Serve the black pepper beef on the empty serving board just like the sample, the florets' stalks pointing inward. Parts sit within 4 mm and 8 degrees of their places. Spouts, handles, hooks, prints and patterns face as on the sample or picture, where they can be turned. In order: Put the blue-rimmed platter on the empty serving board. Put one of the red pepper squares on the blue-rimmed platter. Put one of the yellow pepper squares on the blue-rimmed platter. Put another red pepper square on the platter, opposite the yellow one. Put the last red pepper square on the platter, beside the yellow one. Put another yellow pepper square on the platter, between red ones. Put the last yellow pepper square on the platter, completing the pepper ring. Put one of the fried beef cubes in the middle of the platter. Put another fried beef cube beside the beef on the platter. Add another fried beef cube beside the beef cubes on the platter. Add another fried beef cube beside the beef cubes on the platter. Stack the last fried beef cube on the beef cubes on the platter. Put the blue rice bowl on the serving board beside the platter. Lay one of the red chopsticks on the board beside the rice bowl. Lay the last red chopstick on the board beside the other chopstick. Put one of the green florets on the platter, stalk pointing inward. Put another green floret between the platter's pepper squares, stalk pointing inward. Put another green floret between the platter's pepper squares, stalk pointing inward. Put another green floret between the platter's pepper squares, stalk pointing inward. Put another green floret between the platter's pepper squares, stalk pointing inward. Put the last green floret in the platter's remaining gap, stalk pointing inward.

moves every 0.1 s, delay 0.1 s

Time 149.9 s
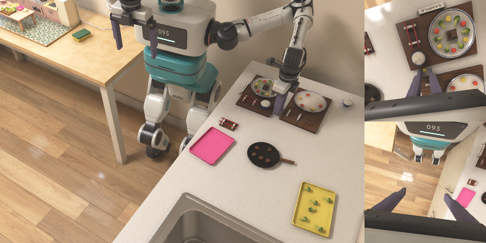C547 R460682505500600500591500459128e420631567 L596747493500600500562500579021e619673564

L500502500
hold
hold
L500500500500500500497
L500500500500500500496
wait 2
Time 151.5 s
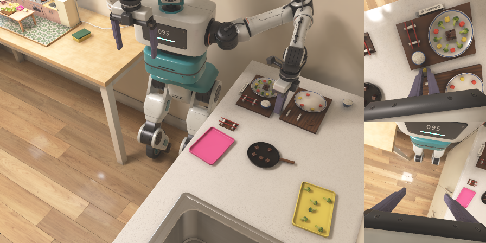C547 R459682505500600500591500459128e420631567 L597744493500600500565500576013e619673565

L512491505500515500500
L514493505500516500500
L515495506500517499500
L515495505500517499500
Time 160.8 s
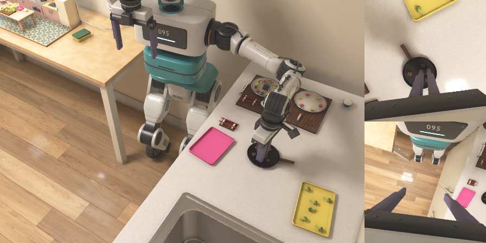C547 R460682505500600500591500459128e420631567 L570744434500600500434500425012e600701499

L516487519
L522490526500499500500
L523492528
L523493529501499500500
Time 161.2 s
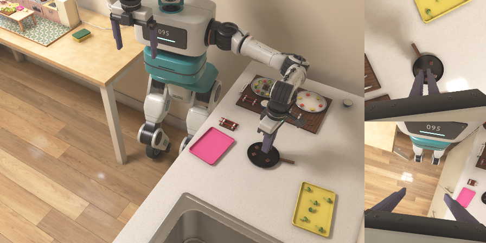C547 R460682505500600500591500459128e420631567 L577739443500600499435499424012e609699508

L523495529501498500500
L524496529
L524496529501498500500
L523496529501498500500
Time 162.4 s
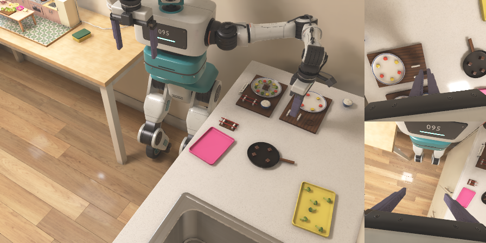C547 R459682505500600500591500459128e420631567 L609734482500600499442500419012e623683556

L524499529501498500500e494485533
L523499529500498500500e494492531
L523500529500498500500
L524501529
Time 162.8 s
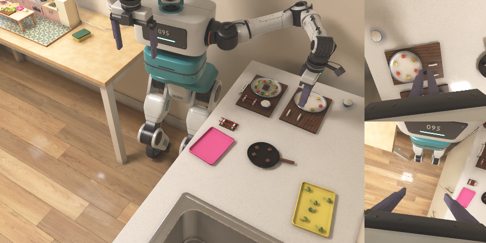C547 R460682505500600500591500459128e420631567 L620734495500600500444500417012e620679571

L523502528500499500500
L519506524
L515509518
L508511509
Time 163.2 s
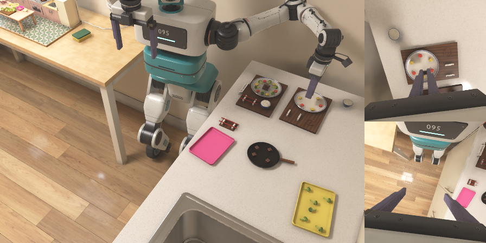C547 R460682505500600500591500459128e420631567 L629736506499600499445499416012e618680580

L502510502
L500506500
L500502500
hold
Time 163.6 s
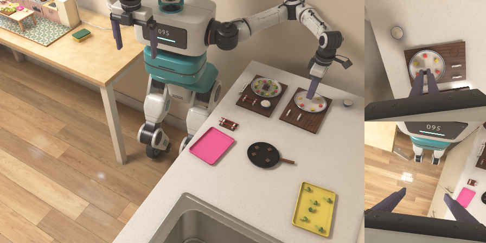C547 R460682505500600500591500459128e420631567 L630739507500600500445500416012e617681581

hold
L501503499
L501506499
L501508499
L500507500
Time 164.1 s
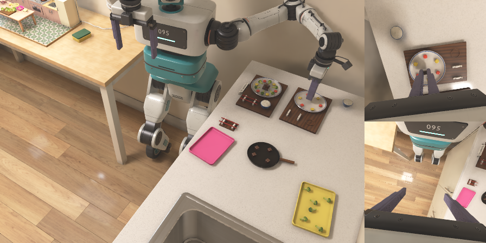C547 R460682505500600500591500459128e420631567 L631741507500600500445500416012e618682581

L500505500
L500504500501499500505
hold
L500500500500500500500
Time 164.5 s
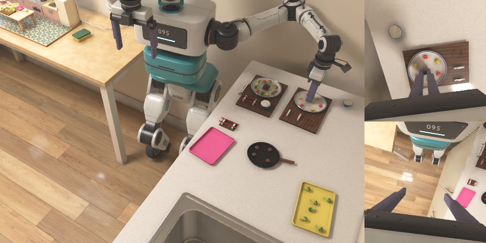C547 R460682505500600500591500459128e420631567 L631743507500600501446500416012e618682580

L500500500
L500499500
L500494500
L498488498500500500507
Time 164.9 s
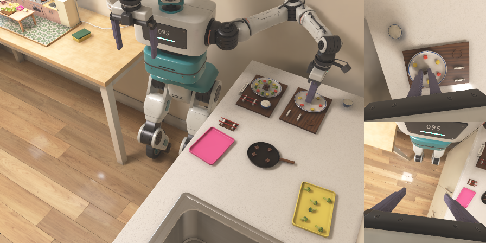C547 R460682505500600500591500459128e420631567 L631743507500600500446500416017e618682581

L491486491500501500500
L483486481500502500500
L475489471500503500500
L469492464500505500500
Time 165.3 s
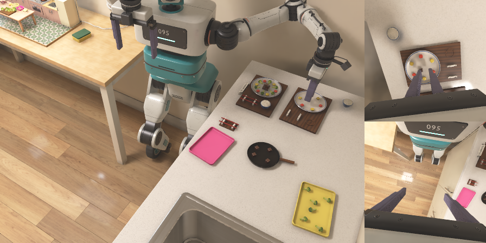C547 R460682505500600500591500459128e420631567 L625737501500600500444500417024e619680573

L466494461500506500500
L465496461500507500500
L465497462500508500500
L465498461500509500500
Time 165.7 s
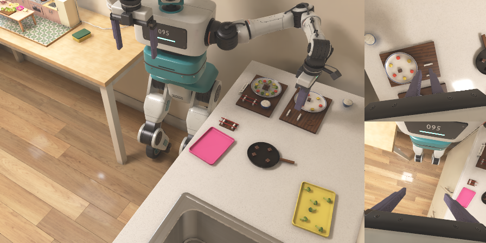C547 R460682505500600500591500459128e420631567 L610734484500600501436501423024e622680554

L465499461499510500500
L465499461499510501500e496521449
L466499462500509500500
L466501463500509500500
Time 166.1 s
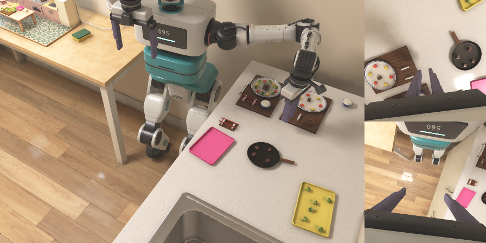C547 R459682505500600500591500459128e420631567 L594733467500600501426500433024e620689531

L471501468499507500500
L477501475499505500500
Re500500500 L479501478499505500500e485513472
L478502476500505500500e484506472
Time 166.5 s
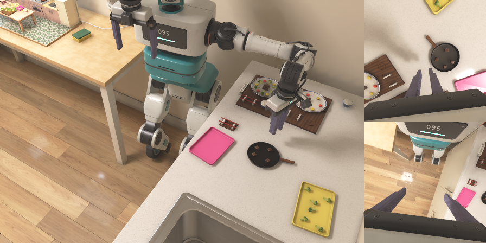C547 R460682505500600500591500459128e420631567 L582734455500600501419500441024e612698514

L474503473500505500500e481503470
L475508476500504500500e483502476
L481512485499503500500e489504487
L487514494
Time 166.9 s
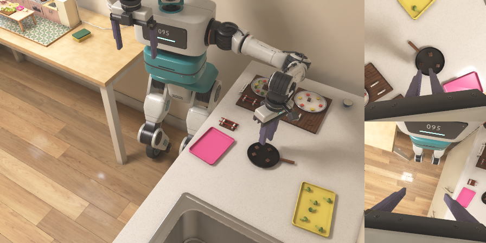C547 R459682505500600500591500459128e420631567 L571736444500600501415501447024e605700503

L494513501
L498509503
hold
hold
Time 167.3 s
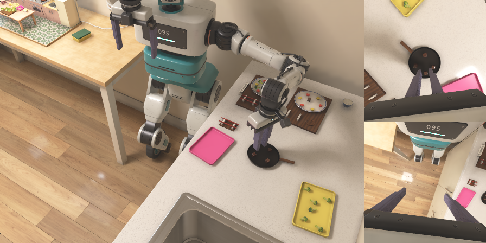C547 R460682505500600500591500459128e420631567 L569741444500600500415500447024e605701504

hold
L500503500500502500497
L499507500500503500496
L499509500
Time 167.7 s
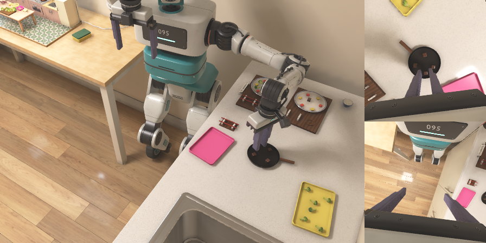C547 R460682505500600500591500459128e420631567 L569742444500600500414500449024e606701504

L500508500
L500505500
L500503500500500500497
hold
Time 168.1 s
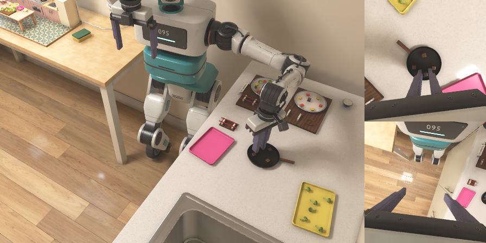C547 R460682505500600500591500459128e420631567 L569745444500600500414500450017e606701505

hold
L500500500500500500497
hold
L500500500500500500497
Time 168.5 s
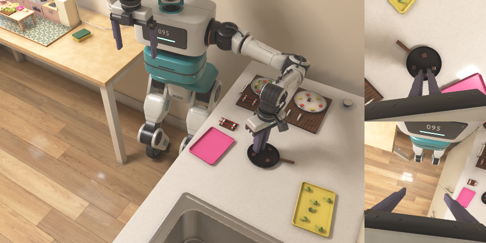C547 R460682505500600500591500459128e420631567 L569745444500600500414500450012e606701505

hold
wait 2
L500494500
L502488502
L510486509
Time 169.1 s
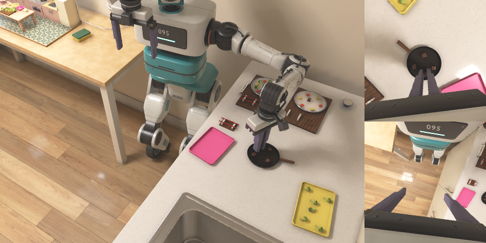C547 R459682505500600500591500459128e420631567 L569743445500600500414500450012e606701505

L519487518500499500500
L525489523500497500500
L528491525500496500500
L528493526500495500500
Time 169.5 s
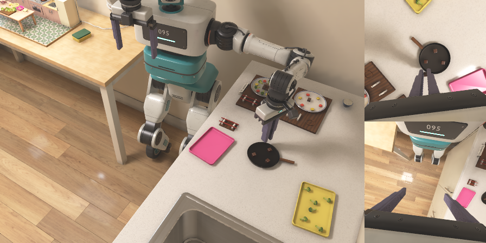C547 R460682505500600500591500459128e420631567 L579738454500600500416500446012e613697515

L528494526501495500500
L528495526501494501500
L529495526500493501500
L529496526500492500500
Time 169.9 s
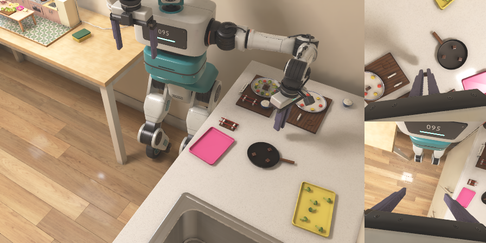C547 R460682505500600500591500459128e420631567 L592735465500600500421499439012e620692531

L528496526501492500500
L528496526501492500500e505486536
L528497526500492500500e502480537
L529497526500492499500e500483536
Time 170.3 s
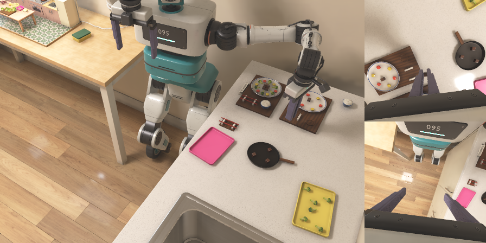C547 R460682505500600500591500459128e420631567 L605734477499600500429499429012e623685548

L529497526501492499500e499490532
L528497526501493500500e497490531
L529498526500493500500e494484531
L529499526500493500500e494487528
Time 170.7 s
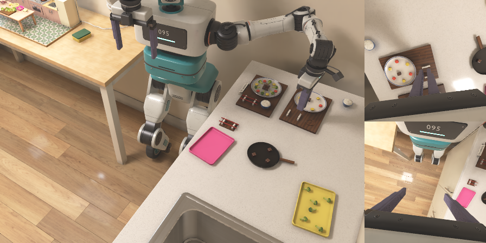C547 R460682505500600500591500459128e420631567 L618733488500600500438500422012e621679562

L529499526500494500500e495495525
L528500526500495500500e495498523
L527502525500496500500
L523505522
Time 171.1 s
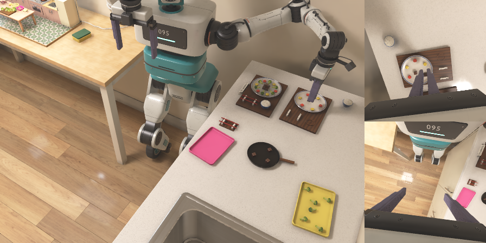C547 R460682505500600500591500459128e420631567 L630733499499600499444499417012e619678573

L519508517501499499500
L510511509
L503511502
L500507500500500500500
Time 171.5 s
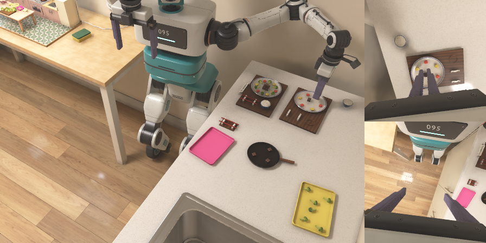C547 R460682505500600500591500459128e420631567 L636737504500600500445500416012e618679576

hold
hold
hold
L500504500
L500508500
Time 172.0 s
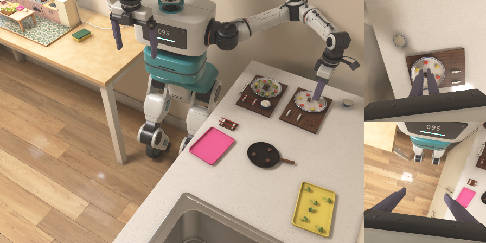C547 R459682505500600500591500459128e420631567 L635738504500600500445500416012e619679577

L500510500
L500509500
L501506500
L501504500500500500504
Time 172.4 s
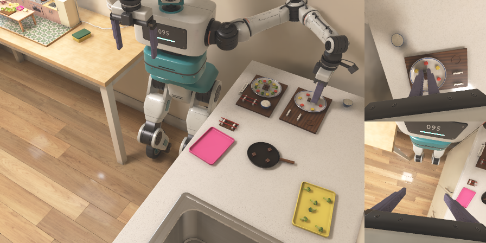C547 R460682505500600500591500459128e420631567 L635742504500600500445500416012e619680577

L500502500
hold
hold
L500499500
L500495500
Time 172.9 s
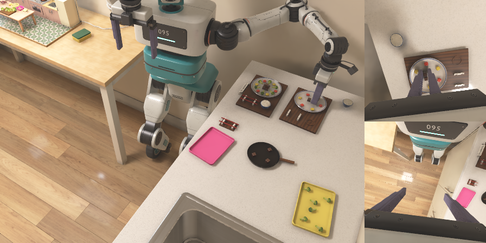C547 R460682505500600500591500459128e420631567 L636743504500600500445500416016e619680577

L499490499500499500507
L492486491500496499500
L484486482500492500500
L476489473500490500500
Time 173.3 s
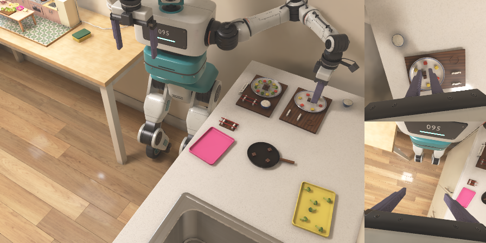C547 R460682505500600500591500459128e420631567 L633738501500600500449500414023e619678573

L471492467500488500500
L467495464500486500500
L466496463500485500500
L467497463500484500500
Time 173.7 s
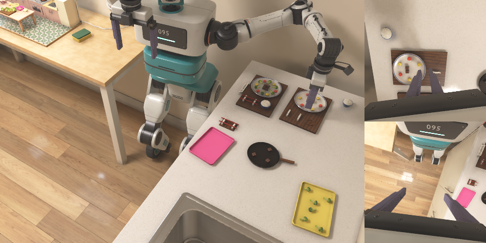C547 R460682505500600500591500459128e420631567 L620735487501600500467501406023e621677559

L467498463499483500500
L467498463499483501500
L467498463499483501500
L467500463500483500500
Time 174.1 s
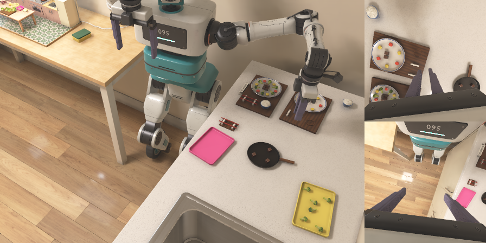C547 R460682505500600500591500459128e420631567 L605733471500600500491500400023e621681540

L469501465500484500500
L477501475499488500500
L487500485499493500500
L491500490499496500500
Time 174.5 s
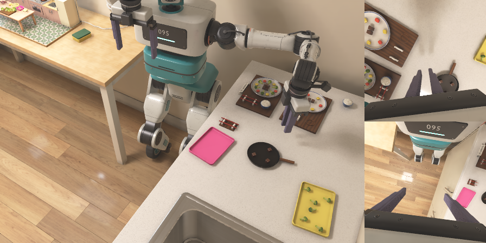C547 R459682504500600500591500459128e420631567 L593734458500600500512500401023e617692523

L491501490500496500500
L491501490500496500500
L491501491500497500500
Re500500501 L491501491500497500500e494505488
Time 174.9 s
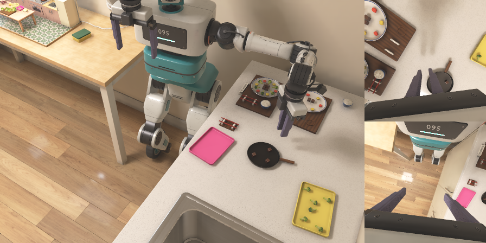C547 R460682505500600500591500459128e420631567 L589734454500600500518500402023e614698516

L487501486500494500500e492503485
L480502478499490500500e486504476
L478508477500489499500e485504476
L482513483500491500500
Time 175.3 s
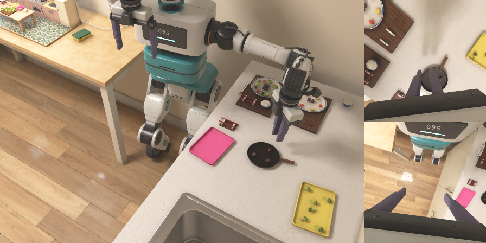C547 R460682505500600500591500459128e420630567 L582735446500600500529500404023e608699508

L488514491499494500500
L494513497500497500500
L497508499
L499503500
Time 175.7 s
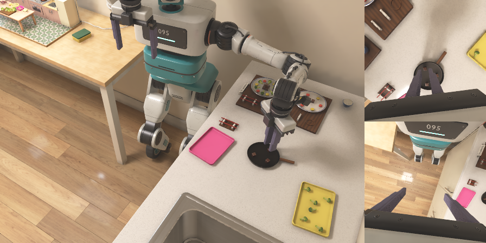C547 R460682505500600500591500459128e420630567 L577741443500600501537500407023e607701506

hold
L500500500
hold
L500502500499501500497
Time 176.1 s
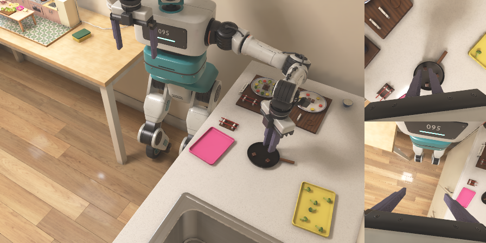C547 R460682505500600500591500459128e420630567 L577741443500600500537500407023e607701506

L500506500499502500496
L500508500
L500508500
L500507500
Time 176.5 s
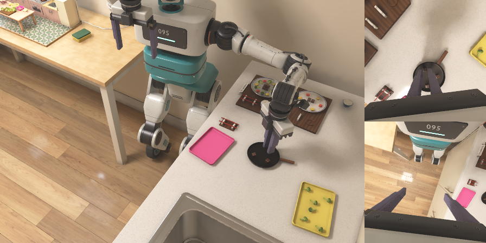C547 R460682505500600500591500459128e420630567 L577744443500600499535499406019e608701507

L500505500
L499503500
hold
L500500500
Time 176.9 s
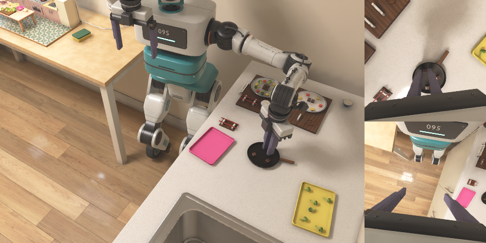C547 R460682505500600500591500459128e420630567 L577746443500600500535500406019e608701507

L500500500500501500497
hold
hold
L500500500500500500497
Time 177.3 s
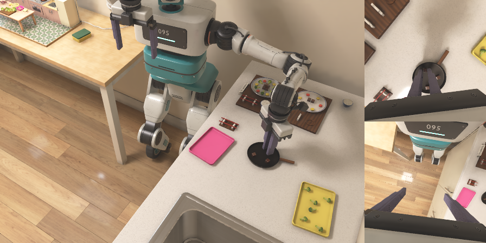C547 R460682505500600500591500459128e420630567 L577746443500600500534500406016e608701508

hold
L500500500500500500497
hold
hold
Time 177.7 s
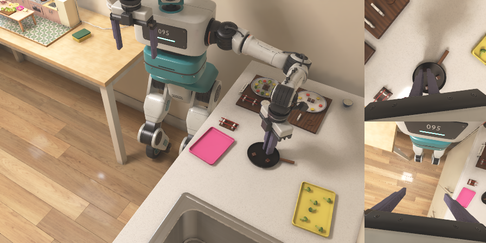C547 R460682505500600500591500459128e420630567 L577746443500600500534500406012e608701508

L500499500
L500494500
L502489502
L508486510500499500500
L515486519500497500500
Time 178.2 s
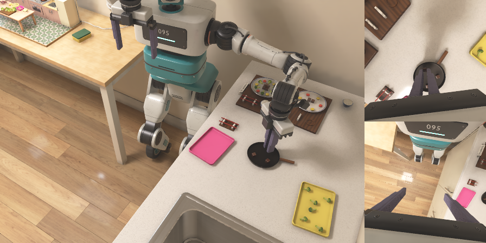C547 R459682505500600500591500459128e420630567 L578742445500600500535500406012e609700509

L521488525500495500500
L523491528501494500500
L524493529501492500500
L524493528500491501500e516489534
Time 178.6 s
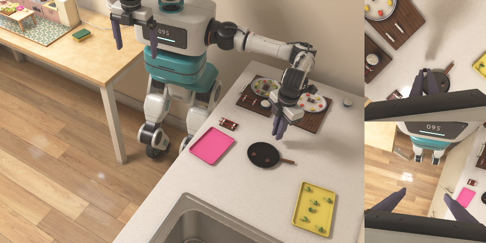C547 R460682505500600500591500459128e420630567 L588737456500600500543499410012e617694522

L524494529500490501500e513490536
L524495529501489500500e510488534
L524496529501488500500e508487535
L523496529500488500500e506485538
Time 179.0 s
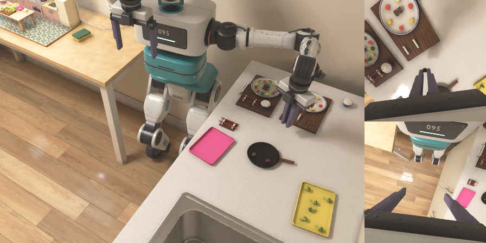C547 R460682505500600500591500459128e421631567 L599735469500600500558500418012e622689538

L524496529500488500500e503482538
L524497529501488500500e501484537
L524497529501488500500e498483536
L524497529500488500500e495481536
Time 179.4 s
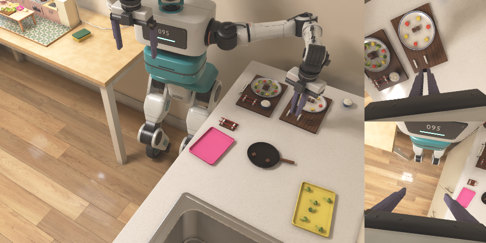C547 R460682505500600500591500459128e420631567 L610733482500600500572500431012e622682555

L524498529500490500500e495489533
L524499529500491500500
L524500528500492500500
L523502528501494500500
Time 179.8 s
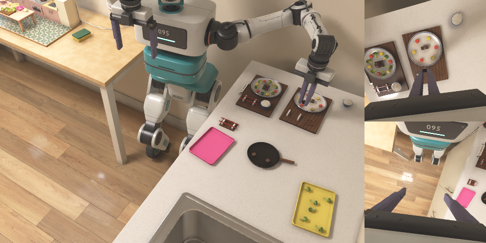C547 R460682505500600500591500459128e421631567 L621733495500600499581500442012e620678569

L519505524501496500500
L515509517
L508511509
L502511503
